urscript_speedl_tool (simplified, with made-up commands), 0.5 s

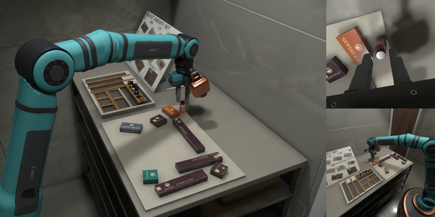R 84 668 1141, 0 100 0, 92 0 39, 28. Camera 744, 0 53 85, 100 -1 0

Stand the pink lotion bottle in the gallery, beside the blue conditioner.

speedl(in_tool([0.000, 0.001, 0.019, -0.01, 0.01, 0.00]), a=5)
rq_move(208)
